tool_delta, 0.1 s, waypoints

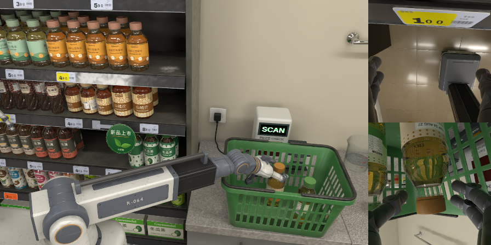R 348 743 874, 74 51 44, -47 -7 88, 59, tips 0 -39 145, 12 38 146, -12 37 146. L -815 675 1091, 0 100 0, 99 0 -15, 126, tips 0 75 145, 12 -74 147, -12 -74 147. Camera 915, 0 52 86, 100 1 0

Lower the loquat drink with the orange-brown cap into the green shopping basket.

R496500495500500500501t500499500i500501500m500500500 L500500500
